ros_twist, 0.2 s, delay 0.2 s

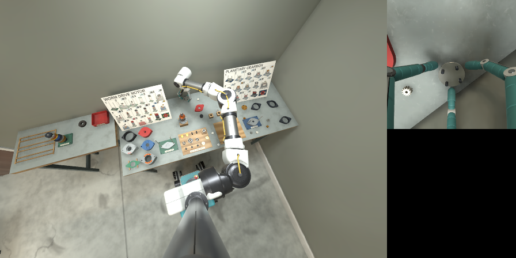R 746 -185 27, 3 0 -100, 97 26 3, 57, tips 0 -35 199, 30 17 199, -30 18 199. Base. Camera 90 -25 1010, 34 -12 -93, -33 -94 0

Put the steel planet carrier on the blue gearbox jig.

twist: {linear: {x: 0.000, y: 0.000, z: 0.000}, angular: {x: 0.00, y: 0.00, z: 0.00}}
gripper: {position: 0.031}
thumb: {thumb_x: 0.000, thumb_y: 0.011, thumb_z: 0.000}
index: {index_x: -0.016, index_y: -0.013, index_z: 0.000}
middle: {middle_x: 0.016, middle_y: -0.013, middle_z: 0.000}
cmd_vel: {linear: {x: 0.000, y: 0.000}, angular: {z: 0.00}}
